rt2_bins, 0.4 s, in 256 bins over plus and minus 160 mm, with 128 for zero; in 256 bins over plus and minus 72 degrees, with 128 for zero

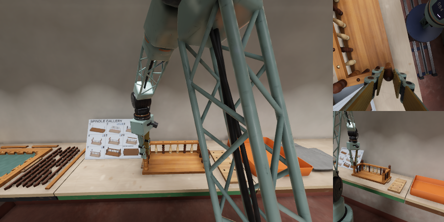R 633 100 1003, 0 0 -100, -75 66 0, 27. Base. Head -21 20. Camera 67 176 1482, 88 -34 -34, -36 -93 0

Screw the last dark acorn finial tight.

0 128 127 128 128 127 85 198 128 128 128 128 128
